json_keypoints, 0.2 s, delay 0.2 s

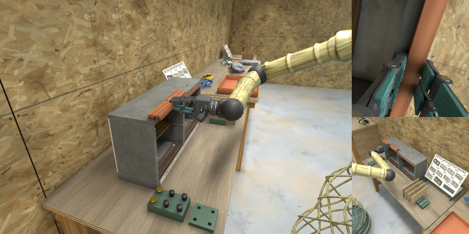R 833 -115 335, 98 -17 0, 0 0 100, 22. Base. Camera 700 654 632, 15 -90 -42, -99 -16 -1
{"arm": {"points": [715.0, -94.0, 335.7, 833.1, -114.9, 314.6, 833.2, -114.8, 356.2]}, "base": [0.0, 0.0, 0.000]}

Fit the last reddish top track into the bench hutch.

{"arm": {"points": [695.1, -87.5, 340.2, 812.9, -110.2, 329.8, 813.0, -110.2, 350.0]}}
